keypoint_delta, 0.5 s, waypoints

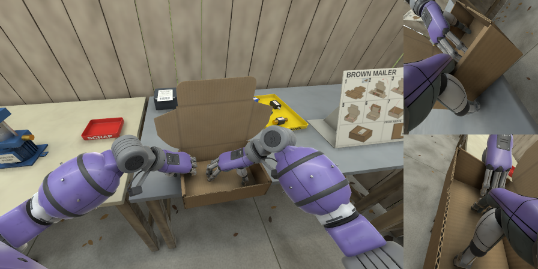R 86 480 304, -2 100 1, -99 -2 17, 96, tips 16 -8 122, 21 105 124, 5 110 125, -12 107 122. L -71 475 324, -4 94 34, -98 2 -17, 36, tips 14 -26 124, 20 -82 125, 2 -72 127, -13 -78 121. Base. Head 19 42. Camera 1276, 0 67 74, 100 0 0

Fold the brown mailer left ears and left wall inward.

R500506500502498498502501498t500500500i500500500m500496501r500500500 L503499501490500499499502500t500504501i501503500m502500499r500502500 B500500500
